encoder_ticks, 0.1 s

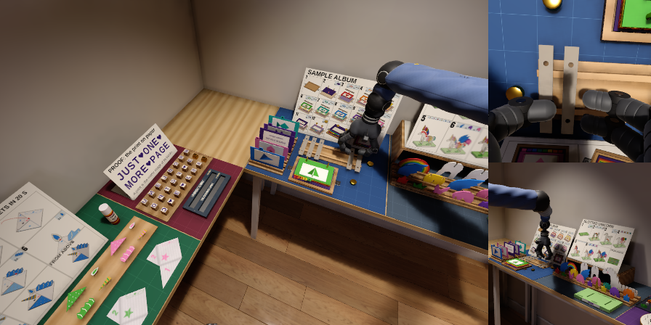R joints 81 42 -97 71 -76 -2 49, 888 -413 837, 0 0 -100, 33 94 0, 27, tips 0 -26 158, 15 23 160, -15 24 160. Torso joints 774. Base. Camera 136 -1 1587, 65 6 -75, 9 -100 -1
2974,2523,942,2851,1187,2022,2600,27,0,-26,158,15,23,160,-15,24,160,774,0,0,2048

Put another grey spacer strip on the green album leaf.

2974,2522,942,2850,1187,2022,2598,27,0,-25,158,15,24,160,-15,24,160,774,0,0,2048
